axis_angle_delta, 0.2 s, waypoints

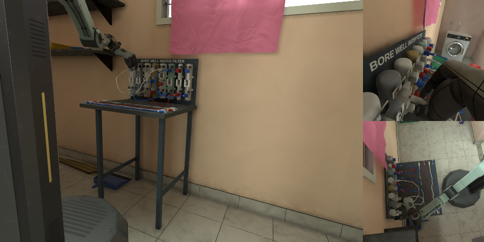R 817 81 970, 44 -17 -88, -21 -97 8, 7, tips 19 38 148, 21 75 150, 8 53 76, -13 52 68. Base. Camera -565 -648 887, 95 23 -20, 24 -97 5

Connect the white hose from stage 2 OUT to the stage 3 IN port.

position: -0.9 0.0 0.1; rotation: -0.20 -0.85 0.48 5.2; gripper: 0.8; thumb: 0.0 0.0 0.0; index: 0.0 0.0 0.0; middle: 0.0 -0.2 0.7; ring: 0.0 -0.3 0.8
base: 0.0 0.0 0.0
